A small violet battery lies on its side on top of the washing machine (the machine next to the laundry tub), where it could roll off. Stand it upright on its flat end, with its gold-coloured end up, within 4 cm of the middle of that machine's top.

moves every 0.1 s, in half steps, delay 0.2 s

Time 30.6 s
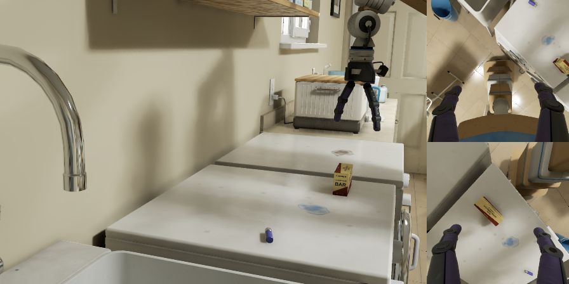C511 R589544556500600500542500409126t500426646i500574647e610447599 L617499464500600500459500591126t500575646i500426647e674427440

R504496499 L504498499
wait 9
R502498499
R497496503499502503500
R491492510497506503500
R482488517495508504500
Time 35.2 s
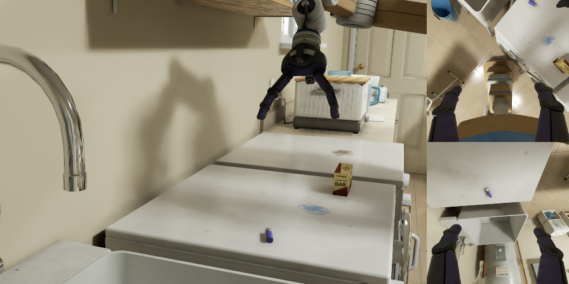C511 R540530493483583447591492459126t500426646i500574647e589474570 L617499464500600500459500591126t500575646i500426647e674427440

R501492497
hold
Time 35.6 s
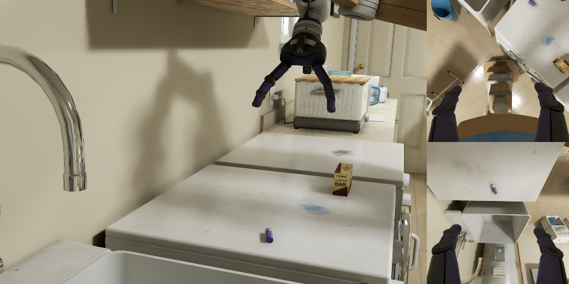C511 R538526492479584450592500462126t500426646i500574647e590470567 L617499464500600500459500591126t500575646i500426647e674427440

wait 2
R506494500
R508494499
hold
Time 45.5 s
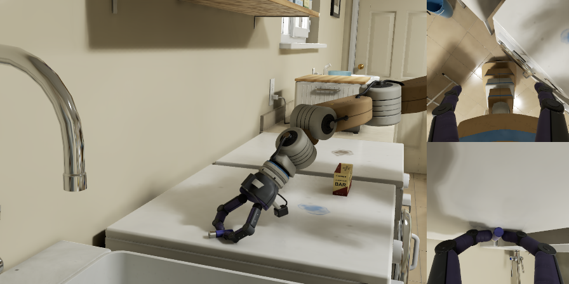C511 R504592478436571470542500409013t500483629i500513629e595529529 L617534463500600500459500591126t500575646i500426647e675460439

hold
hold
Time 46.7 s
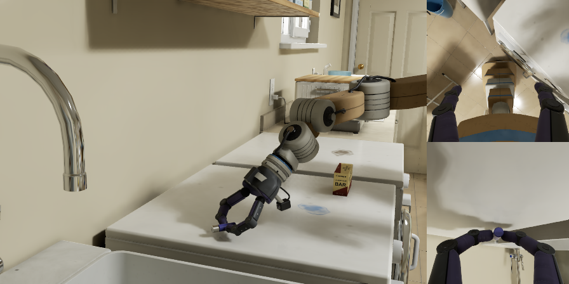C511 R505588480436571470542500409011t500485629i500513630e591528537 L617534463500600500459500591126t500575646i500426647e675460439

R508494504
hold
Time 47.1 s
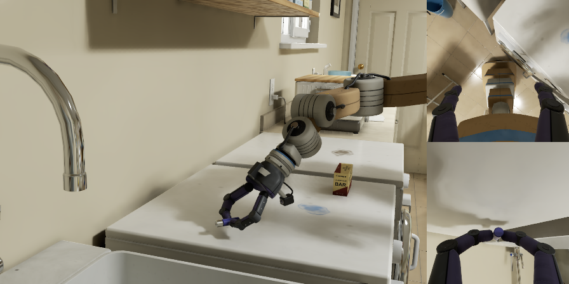C511 R507586481436571470542500409011t500485629i500513630e589527543 L617534463500600500459500591126t500575646i500426647e675460439

hold
hold
R503494501
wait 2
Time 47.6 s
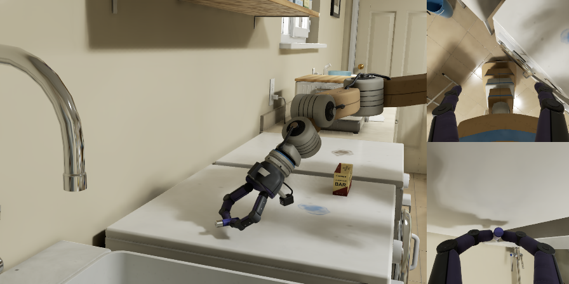C511 R507586481436571470542500409011t500485629i500513630e589527543 L617534464500600500459500591126t500575646i500426647e675460439

hold
R511496509499508498500
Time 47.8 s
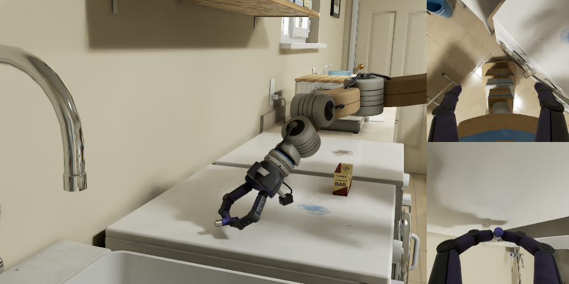C511 R507586482436571470542500409011t500485629i500513630e589526543 L617534463500600500459500591126t500575646i500426647e675460439

R523496520500520494500
R538494538500538487500
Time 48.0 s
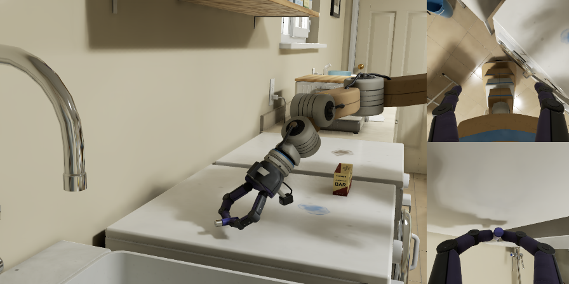C511 R507586482436571470542500409011t500485629i500513630e589526543 L617534463500600500459500591126t500575646i500426647e675460439

R553494552501552483500
R570494569502560482500
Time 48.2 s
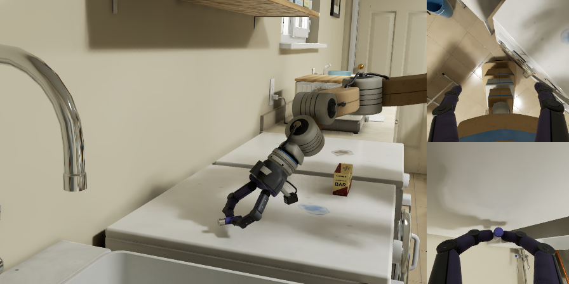C511 R509586484436573476534499406011t500485629i500513630e589526544 L617534464500600500459500591126t500575646i500426647e675460439

R574494576504560486500
R560494566504548492500
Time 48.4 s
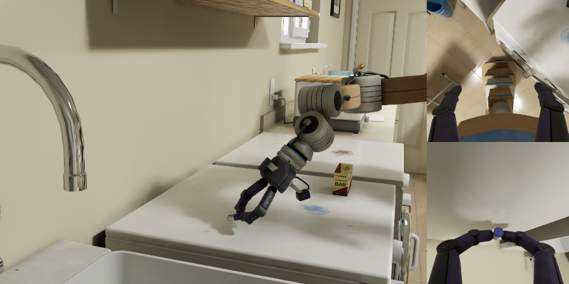C511 R515586491437577488514497401011t500485629i500513630e588526545 L617534463500600500459500591126t500575646i500426647e675460439

R545496546504534494500e503494484
R537496530503526497500e503466478
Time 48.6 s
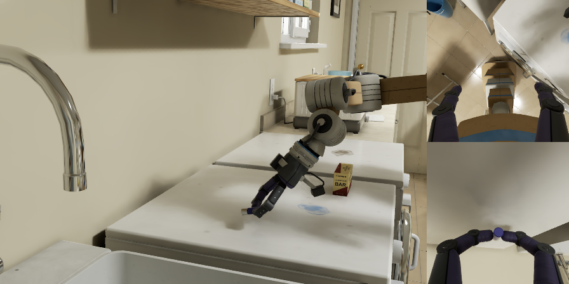C511 R522585499439579502494497400011t500485629i500513630e588526546 L617534463500600500459500591126t500575646i500426647e675460439

R536494530503526497500e504440475
R539494542503532497500e506428475
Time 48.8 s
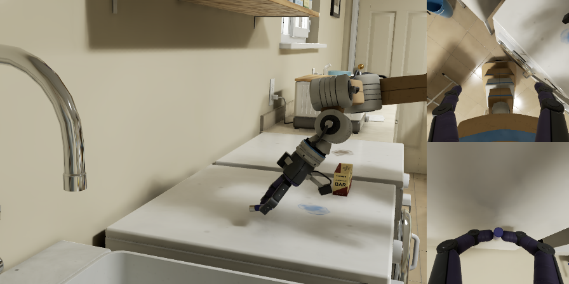C511 R526586503440580508484498401011t500485629i500513630e588526546 L617534464500600500459500591126t500575646i500426647e675460439

R557496561503544497500e514418468 Le494502500
R571498578506556500500e522422459
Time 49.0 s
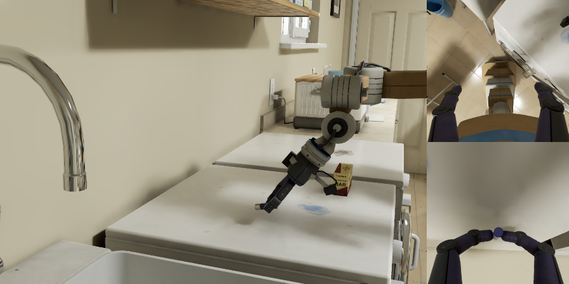C511 R529585507442580514475499403011t500485629i500513630e588520544 L617534463500600500459500591126t500575646i500426647e675460439

R579498591509564503500e527432455
R576500586510564505500e526458453
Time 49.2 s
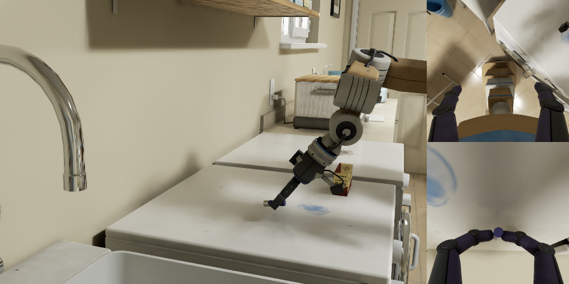C511 R536586514445580524459500409011t500485629i500513630e589512542 L617534463500600500458500591126t500575646i500426647e675460439

R565504573511564509500e527486442
R550510553512558511500e526510439
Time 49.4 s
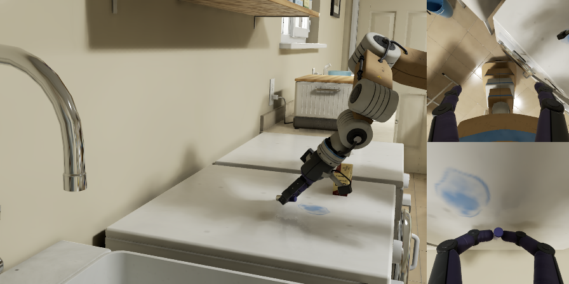C511 R544586523450578538440501420011t500485629i500513630e592504538 L617534463500600500459500591126t500575646i500426647e675460439

R534516531510544509500e521522449
R522520516506530506500e514528461
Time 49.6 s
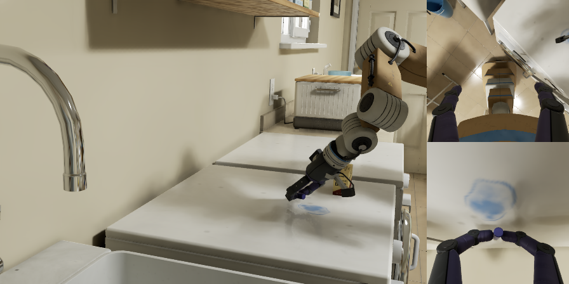C511 R549587531457574551424501435011t500485629i500513630e594501533 L617534464500600500459500591126t500575646i500426647e675460439

R511518507e508526474
R505510503e506512485
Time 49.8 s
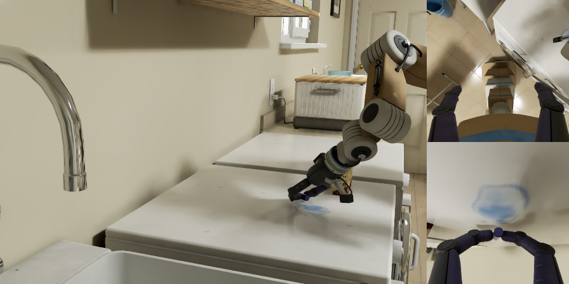C511 R552589534463572559415500447011t500485629i500513630e596503528 L617534463500600500459500591126t500575646i500426647e675460439

hold
R504498501500500500500
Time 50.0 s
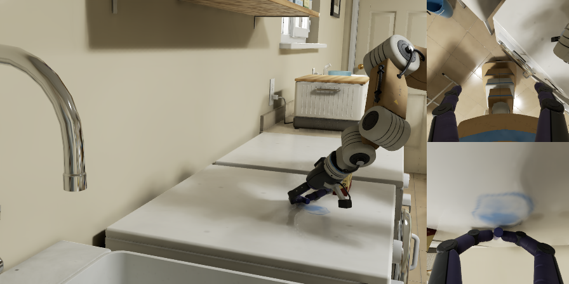C511 R553590534464571561413499450011t500485629i500513630e597506525 L617534463500600500459500591126t500575646i500426647e675460439

hold
hold
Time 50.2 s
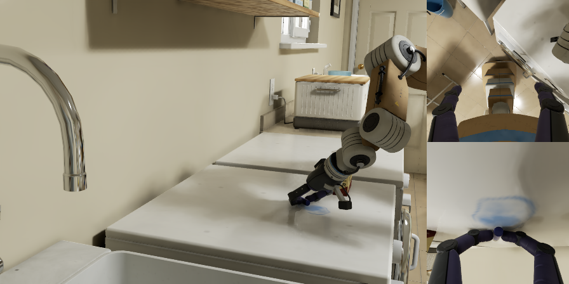C511 R553591534464571561413500450011t500485629i500513630e598506525 L617534463500600500459500591126t500575646i500426647e675460439

hold
hold
R502498499
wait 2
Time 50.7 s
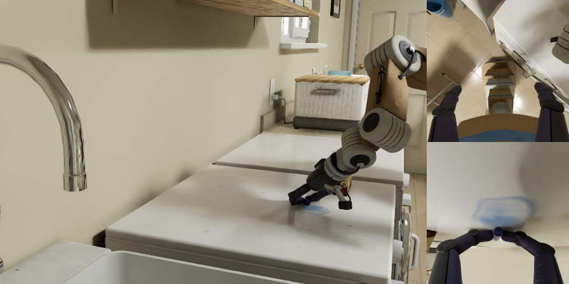C511 R553591534465571561413500450011t500485629i500513630e598506525 L617534463500600500459500591126t500575646i500426647e675460439

Ri500499500
Rt500501500
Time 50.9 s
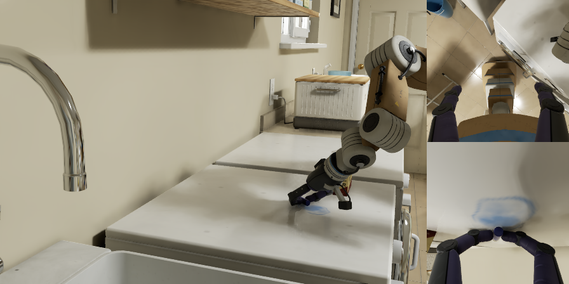C511 R553591534465571561413500450011t500485629i500513630e598506525 L617534463500600500459500591126t500575646i500426647e675460439

Rt500499500i500501500
Rt500496500i500504500
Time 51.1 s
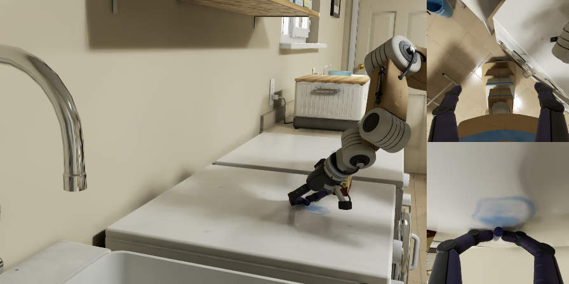C511 R553591534465571561413500450011t500485629i500513630e598506525 L617534463500600500459500591126t500575646i500426647e675460439

Rt500494500i500506500
Rt500489502i500510500
